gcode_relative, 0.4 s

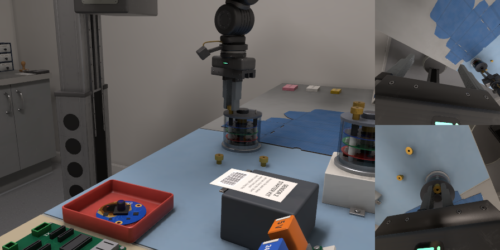R 462 -356 937, 0 0 -100, -74 67 0, 18. L 626 90 1248, 0 0 -100, 0 -100 0, 110. Base. Camera 515 -1281 1130, -17 95 -26, 98 18 1

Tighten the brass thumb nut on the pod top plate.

T1 G91 G1 X0.2 Y-0.8 Z-0.1 A-0.1 B0.0 C-48.3 S12.9
